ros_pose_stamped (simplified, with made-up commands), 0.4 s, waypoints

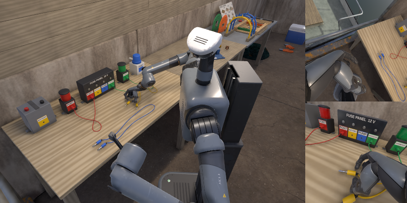R 446 -373 16, 23 34 -91, 79 -62 -3, 15, tips 17 24 108, 26 66 109, 6 44 75, -13 40 67. L 363 265 240, -12 -84 -52, -57 -37 73, 48, tips 17 -2 124, 28 -90 125, 6 -44 75, -13 -40 66. Base. Camera 238 755 898, 3 -79 -61, -100 -4 0
right_pose: {position: {x: 0.4460, y: -0.3732, z: 0.0164}, orientation: {x: -0.879, y: -0.426, z: -0.185, w: 0.106}}
right_gripper: {position: 0.0148}
right_thumb: {thumb_x: 0.0171, thumb_y: 0.0239, thumb_z: 0.1076}
right_index: {index_x: 0.0257, index_y: 0.0663, index_z: 0.1093}
right_middle: {middle_x: 0.0056, middle_y: 0.0441, middle_z: 0.0748}
right_ring: {ring_x: -0.0131, ring_y: 0.0401, ring_z: 0.0668}
left_pose: {position: {x: 0.3634, y: 0.2653, z: 0.2405}, orientation: {x: 0.823, y: -0.289, z: 0.096, w: 0.480}}
left_gripper: {position: 0.0484}
left_thumb: {thumb_x: 0.0171, thumb_y: -0.0022, thumb_z: 0.1239}
left_index: {index_x: 0.0276, index_y: -0.0904, index_z: 0.1246}
left_middle: {middle_x: 0.0056, middle_y: -0.0439, middle_z: 0.0753}
left_ring: {ring_x: -0.0131, ring_y: -0.0400, ring_z: 0.0664}
base: {forward: 0.0000, left: 0.0000, turn_left: 0.000}

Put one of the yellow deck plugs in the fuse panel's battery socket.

right_pose: {position: {x: 0.4487, y: -0.3703, z: 0.0111}, orientation: {x: -0.879, y: -0.426, z: -0.185, w: 0.106}}
right_gripper: {position: 0.0122}
right_thumb: {thumb_x: 0.0172, thumb_y: 0.0257, thumb_z: 0.1076}
right_index: {index_x: 0.0257, index_y: 0.0663, index_z: 0.1083}
right_middle: {middle_x: 0.0056, middle_y: 0.0431, middle_z: 0.0748}
right_ring: {ring_x: -0.0131, ring_y: 0.0411, ring_z: 0.0668}
left_pose: {position: {x: 0.3635, y: 0.2653, z: 0.2404}, orientation: {x: 0.823, y: -0.289, z: 0.096, w: 0.480}}
left_gripper: {position: 0.0486}
left_thumb: {thumb_x: 0.0175, thumb_y: -0.0030, thumb_z: 0.1236}
left_index: {index_x: 0.0272, index_y: -0.0906, index_z: 0.1246}
left_middle: {middle_x: 0.0056, middle_y: -0.0436, middle_z: 0.0754}
left_ring: {ring_x: -0.0132, ring_y: -0.0400, ring_z: 0.0661}
